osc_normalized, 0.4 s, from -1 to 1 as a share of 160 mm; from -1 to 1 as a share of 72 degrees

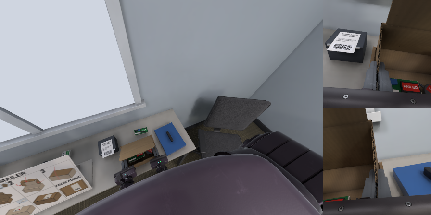R 367 -74 112, 100 -3 -7, -4 -100 -4, 2. L 360 133 125, 94 3 -34, 5 -100 4, 2. Base. Camera 122 -28 877, 57 -24 -79, -38 -92 0

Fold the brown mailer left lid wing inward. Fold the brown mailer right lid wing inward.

[-0.001, 0.002, -0.006, -0.003, -0.011, 0.001, 0.93, -0.002, 0.000, -0.007, 0.002, -0.009, -0.001, 0.94, 0.000, 0.000, 0.000]
